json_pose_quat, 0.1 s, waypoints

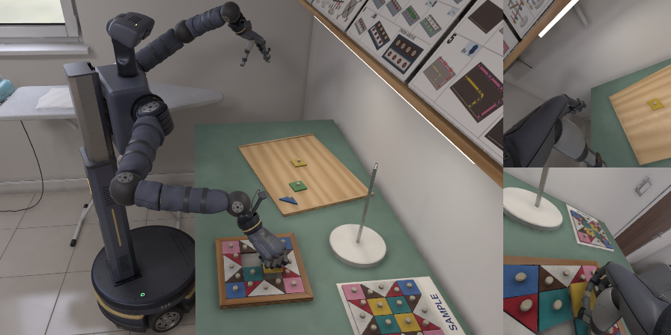R 213 -771 862, 2 -4 -100, 46 -89 4, 3, tips 18 33 106, 18 58 108, 7 45 63, -10 42 56, -22 42 51. L 538 -91 1218, 0 0 -100, -100 0 0, 96, tips 15 12 123, 21 -106 124, 4 -106 125, -13 -107 122, -28 -104 102. Base. Camera -251 -1422 1740, 42 72 -56, 87 -49 2
{"right": {"position": [0.213, -0.771, 0.862], "rotation": [0.021, 0.971, 0.238, 0.005], "gripper": 0.003, "thumb": [0.018, 0.033, 0.106], "index": [0.018, 0.058, 0.108], "middle": [0.007, 0.045, 0.063], "ring": [-0.010, 0.042, 0.056], "little": [-0.022, 0.042, 0.051]}, "left": {"position": [0.538, -0.091, 1.218], "rotation": [0.000, -0.707, 0.707, 0.000], "gripper": 0.096, "thumb": [0.015, 0.012, 0.123], "index": [0.021, -0.106, 0.124], "middle": [0.004, -0.106, 0.125], "ring": [-0.013, -0.107, 0.122], "little": [-0.028, -0.104, 0.102]}, "base": [0.000, 0.000, 0.000]}

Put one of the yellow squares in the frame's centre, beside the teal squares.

{"right": {"position": [0.209, -0.774, 0.853], "rotation": [0.022, 0.971, 0.238, 0.004], "gripper": 0.000, "thumb": [0.018, 0.038, 0.104], "index": [0.019, 0.051, 0.105], "little": [-0.021, 0.041, 0.052]}}
